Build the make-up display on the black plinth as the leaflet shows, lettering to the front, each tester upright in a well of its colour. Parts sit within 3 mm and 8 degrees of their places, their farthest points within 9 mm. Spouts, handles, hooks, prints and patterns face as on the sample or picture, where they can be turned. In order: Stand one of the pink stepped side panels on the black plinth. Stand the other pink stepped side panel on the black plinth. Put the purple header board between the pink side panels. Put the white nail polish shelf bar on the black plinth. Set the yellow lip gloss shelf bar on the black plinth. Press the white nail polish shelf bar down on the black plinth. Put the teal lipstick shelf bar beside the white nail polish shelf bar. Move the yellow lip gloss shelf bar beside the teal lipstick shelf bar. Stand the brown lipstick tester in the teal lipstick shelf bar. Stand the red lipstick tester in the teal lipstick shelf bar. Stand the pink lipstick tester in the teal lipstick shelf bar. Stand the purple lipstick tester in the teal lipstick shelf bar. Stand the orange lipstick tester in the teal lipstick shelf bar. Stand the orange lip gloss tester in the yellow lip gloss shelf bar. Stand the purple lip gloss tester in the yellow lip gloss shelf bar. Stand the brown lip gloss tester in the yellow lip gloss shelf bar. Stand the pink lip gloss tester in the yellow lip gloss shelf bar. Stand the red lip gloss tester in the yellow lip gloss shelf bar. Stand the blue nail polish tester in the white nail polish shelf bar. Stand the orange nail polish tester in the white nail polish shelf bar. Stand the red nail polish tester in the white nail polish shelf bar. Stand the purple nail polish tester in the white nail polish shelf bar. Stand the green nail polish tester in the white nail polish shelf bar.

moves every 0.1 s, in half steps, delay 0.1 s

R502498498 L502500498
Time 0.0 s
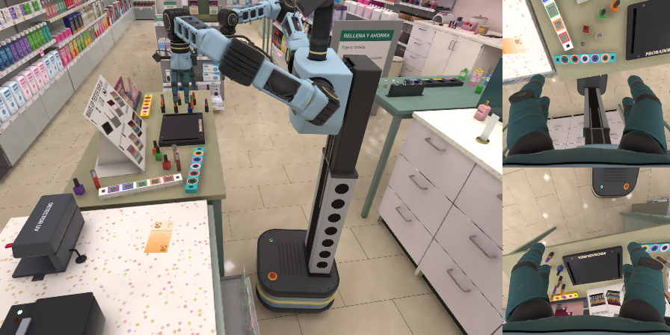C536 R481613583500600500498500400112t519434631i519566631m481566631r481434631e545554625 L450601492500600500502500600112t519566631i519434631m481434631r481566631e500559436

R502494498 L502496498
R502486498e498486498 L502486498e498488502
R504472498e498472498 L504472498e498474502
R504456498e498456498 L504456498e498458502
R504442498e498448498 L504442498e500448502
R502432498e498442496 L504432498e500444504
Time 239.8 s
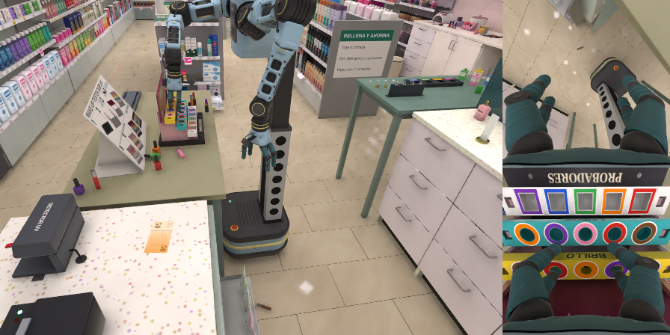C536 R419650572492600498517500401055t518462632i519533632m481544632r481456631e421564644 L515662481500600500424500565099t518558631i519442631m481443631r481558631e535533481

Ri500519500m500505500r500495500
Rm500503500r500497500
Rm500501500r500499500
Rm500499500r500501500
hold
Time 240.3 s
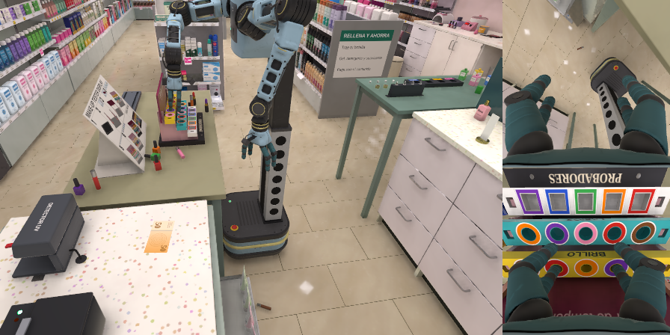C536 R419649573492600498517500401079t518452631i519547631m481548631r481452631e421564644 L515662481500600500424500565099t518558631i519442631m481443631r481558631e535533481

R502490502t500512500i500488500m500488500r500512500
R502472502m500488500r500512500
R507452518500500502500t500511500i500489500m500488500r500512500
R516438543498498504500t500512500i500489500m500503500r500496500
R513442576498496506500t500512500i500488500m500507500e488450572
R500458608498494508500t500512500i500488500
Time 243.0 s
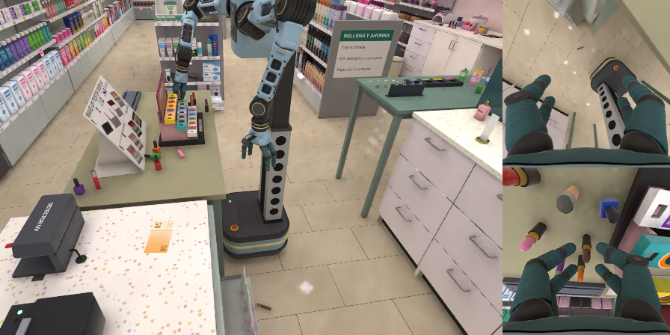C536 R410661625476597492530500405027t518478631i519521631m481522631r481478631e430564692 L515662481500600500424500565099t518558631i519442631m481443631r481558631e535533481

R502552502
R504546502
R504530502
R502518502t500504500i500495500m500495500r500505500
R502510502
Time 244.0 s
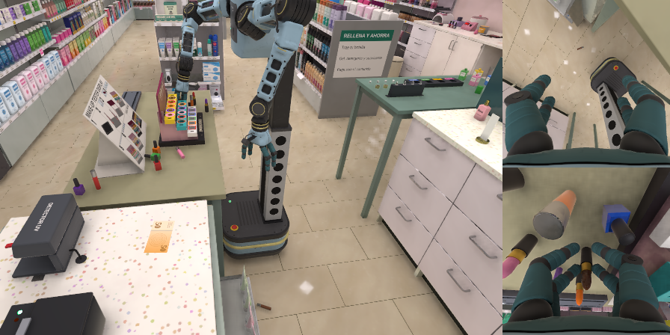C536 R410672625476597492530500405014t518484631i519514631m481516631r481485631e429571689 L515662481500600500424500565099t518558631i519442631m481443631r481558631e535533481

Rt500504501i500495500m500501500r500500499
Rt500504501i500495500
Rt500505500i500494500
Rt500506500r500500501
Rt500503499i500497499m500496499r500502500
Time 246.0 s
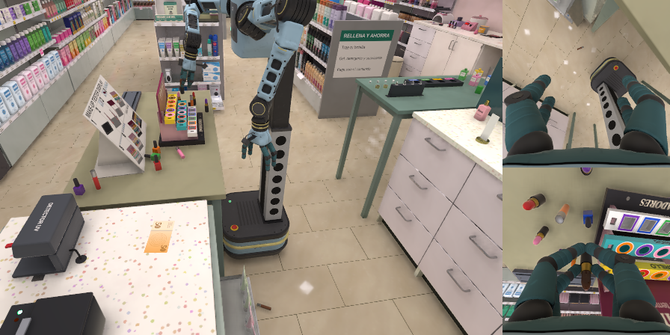C536 R423641619475597492530500405000t518493631i519506630m481514631r481485631e430558695 L515662481500600500424500565099t518558631i519442631m481443631r481558631e535533481

R542482376500486498500e445506370
R535494369500480498500e455512363
R531500367500478498500e467516367
R529502367498478498500e481518367
R527504367498476498500
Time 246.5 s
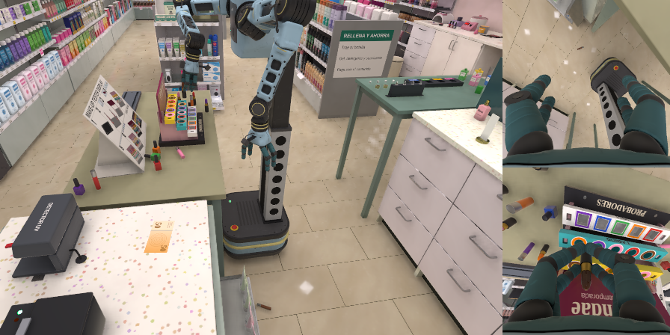C536 R431638594477597491540501408000t518493631i519506630m481514631r481485631e420559670 L515662480500600500424500565099t518558631i519442631m481443631r481558631e535533481

R523504365498476498500i500497499
R519506365498476498500
R513510369496478500500
R506516376496478500500
R498524398496480500500
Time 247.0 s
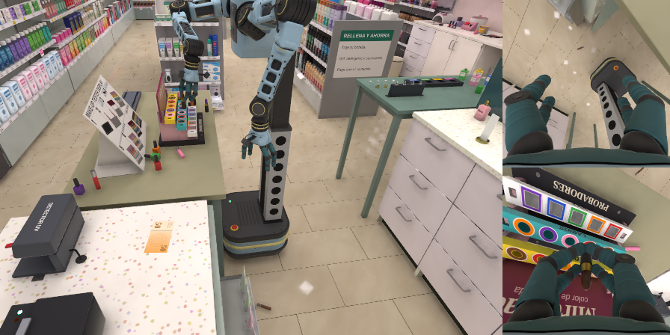C536 R435639566480597487554500416000t518493631i519506631m481514631r481485631e420563645 L515662480500600500424500565099t518558631i519442631m481443631r481558631e535533481

R492528428496484500500
R489526460
hold
R494508496
hold
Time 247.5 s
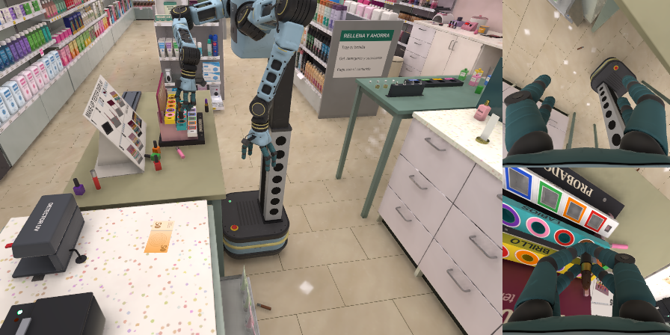C536 R433644553482597484561499421000t518493631i519506631m481514631r481485631e424568633 L515662481500600500424500565099t518558631i519442631m481443631r481558631e535533481

hold
hold
R500508502
R500518504500498500500
R502528504e506510490
R502534504
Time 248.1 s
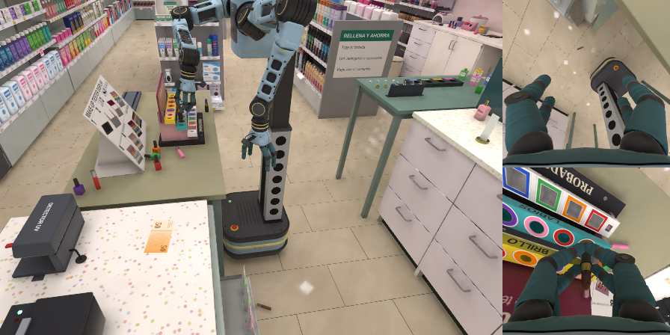C536 R433645553481597484561498421000t518493631i519506631m481514631r481485631e425569633 L515662480500600500424500565099t518558631i519442631m481443631r481558631e535533481

R502530502
R502524502
R502514502
hold
hold
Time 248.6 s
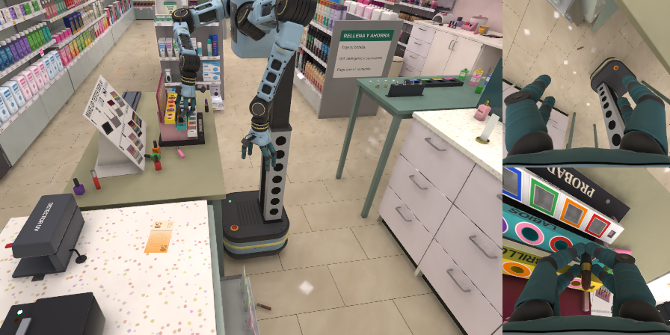C536 R433651553482597484562499421000t518493631i519506631m481514631r481485631e426571632 L515662480500600500424500565099t518558631i519442631m481443631r481558631e535533481

hold
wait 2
Rt500501500i500498499m500497499r500503499
R502498504t500495500i500505500m500500499r500500499
Rt500490500i500512500m500504500r500496500
Rt500488500i500514500m500505500r500495500
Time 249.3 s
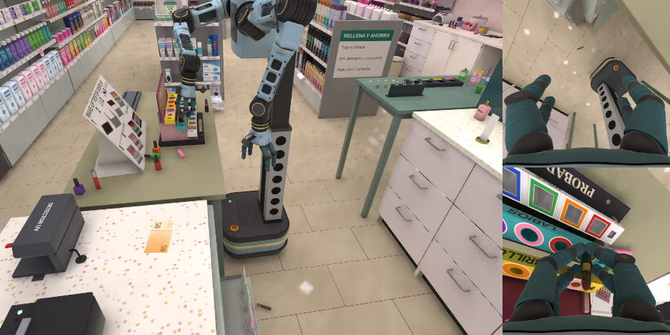C536 R433652553482597484561498421000t518492631i519506631m481515631r481485631e426571632 L515662481500600500424500565099t518558631i519442631m481443631r481558631e535533481

R502498502m500505500
R502496502
R502492502m500501500
R502488502
hold
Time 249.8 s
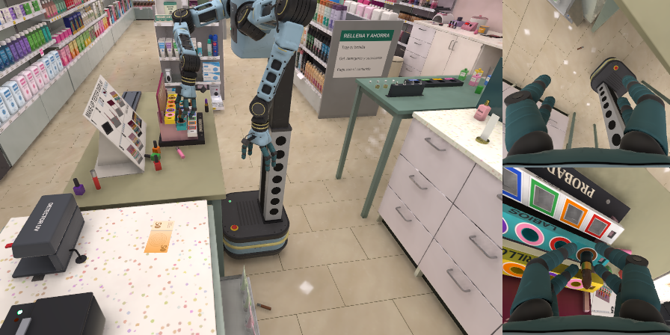C536 R433651553482597484561498421024t518480631i519520631m481520631r481480631e425571632 L515662481500600500424500565099t518558631i519442631m481443631r481558631e535533481

R502492502
hold
hold
hold
R502482502
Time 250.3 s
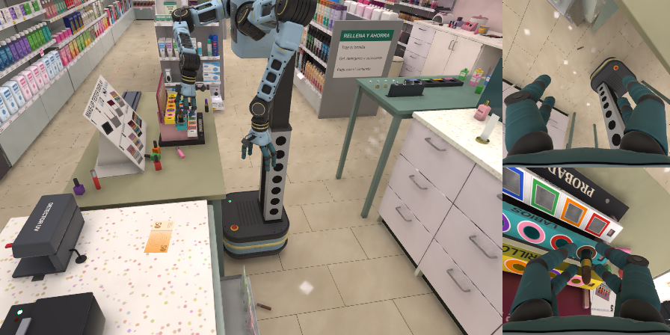C536 R433650553482597484561498421024t518480631i519520631m481520631r481480631e425570632 L515662481500600500424500565099t518558631i519442631m481443631r481558631e535533481

R502462504t500499500i500501500m500502500r500499500
R506440508
R511430518
R516440549500496500500r500499500
R517460583500492500500e474462569
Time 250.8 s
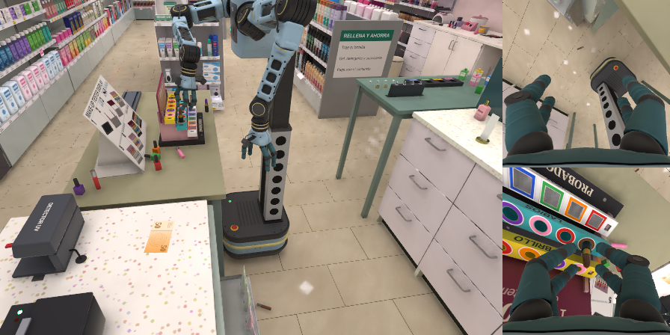C536 R434641555482597484562498421026t518479631i519521631m481522631r481479631e424566634 L515662480500600500424500565099t518558631i519442631m481443631r481558631e535533481

R510484614500490500500e473470597
R505502632500490500500
R499514640502490500500
R495522642502490500500
R493526642502488500500
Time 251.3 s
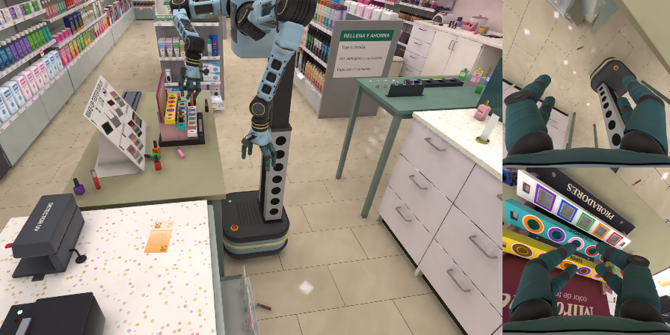C536 R435638578482597482567498426026t518479631i519521631m481522631r481478631e419561653 L515662481500600500424500565099t518558631i519442631m481443631r481558631e535533481

R491528640502488500500
R491530642502488500500e531486631
R491530642502490500500e543484635
R491528642502490500500
R493526638500490500500e581502647
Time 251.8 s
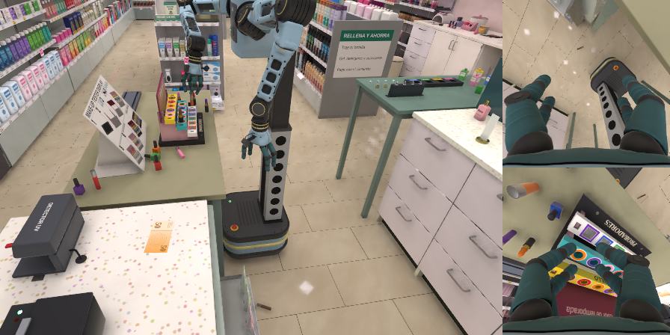C536 R432644606483597481573499431026t518479631i519521631m481522631r481478631e423559681 L515662481500600500424500565099t518558631i519442631m481443631r481558631e535533481

R493526638500488500500e607518648
R493528638500488500500e631528644
R491530640502490502500e642522625
R489534638502490502500e640508601
R491538632502490502500e629500576
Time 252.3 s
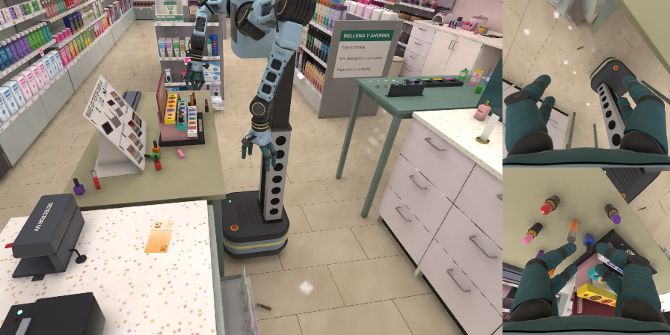C536 R430651637485597479578499438026t518479631i519521631m481522631r481478631e451562715 L515662481500600500424500565099t518558631i519442631m481443631r481558631e535533481

R490542620502490502500
R493542594502492502500
R494538564502494502500
R497526534
hold
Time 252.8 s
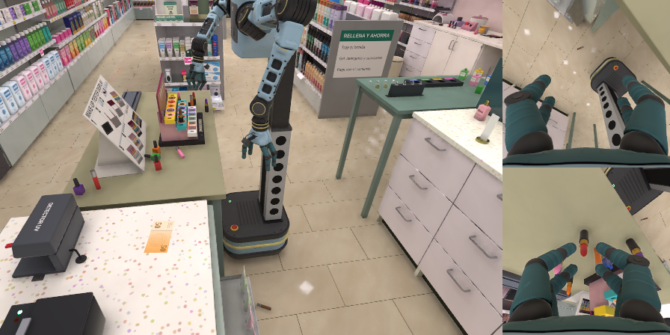C536 R428659655485597479582500442026t518479631i519521631m481522631r481478631e465561722 L515662481500600500424500565099t518558631i519442631m481443631r481558631e535533481

hold
R502500502
R502500502
hold
R500506500
R500518500
